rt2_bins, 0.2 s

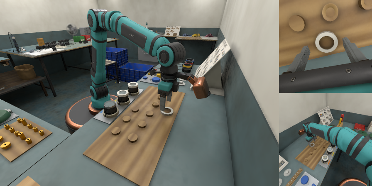R 631 -473 50, -1 1 -100, 38 92 0, 76. Camera 586 -986 391, -13 86 -49, 99 14 -2

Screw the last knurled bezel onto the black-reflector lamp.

0 129 128 126 129 127 129 78
